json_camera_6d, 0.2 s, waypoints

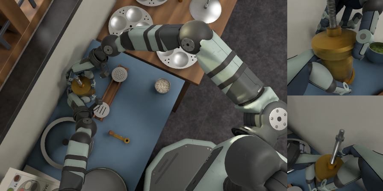R -217 -38 1212, -11 73 67, -98 -18 3, 72, tips 13 -3 104, 20 83 106, 6 80 105, -9 34 56. L -217 -16 1293, 30 -41 86, 89 43 -11, 64, tips 13 -1 105, 19 -77 106, 7 -77 105, -9 -36 46. Base. Camera 1272, 1 -23 -97
{"right": {"position": [-0.217, -0.038, 1.212], "rotation": [-0.148, 0.653, -0.742, -0.982, -0.184, 0.034], "gripper": 0.072, "thumb": [0.013, -0.003, 0.104], "index": [0.020, 0.083, 0.106], "middle": [0.006, 0.080, 0.105], "ring": [-0.009, 0.034, 0.056]}, "left": {"position": [-0.217, -0.016, 1.293], "rotation": [0.333, -0.804, -0.493, 0.894, 0.435, -0.106], "gripper": 0.064, "thumb": [0.013, -0.001, 0.105], "index": [0.019, -0.077, 0.106], "middle": [0.007, -0.077, 0.105], "ring": [-0.009, -0.036, 0.046]}, "base": [0.000, 0.000, 0.000]}

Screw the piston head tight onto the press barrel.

{"right": {"position": [-0.217, -0.039, 1.213], "rotation": [0.044, 0.666, -0.744, -0.999, 0.044, -0.019], "gripper": 0.074, "thumb": [0.013, -0.005, 0.105], "index": [0.020, 0.087, 0.105], "middle": [0.006, 0.075, 0.105], "ring": [-0.009, 0.034, 0.056]}, "left": {"position": [-0.217, -0.016, 1.293], "rotation": [0.329, -0.803, -0.496, 0.894, 0.434, -0.110], "gripper": 0.048, "thumb": [0.016, -0.040, 0.099], "index": [0.017, -0.058, 0.105], "middle": [0.007, -0.057, 0.102], "ring": [-0.009, -0.036, 0.047]}, "base": [0.000, 0.000, -0.001]}
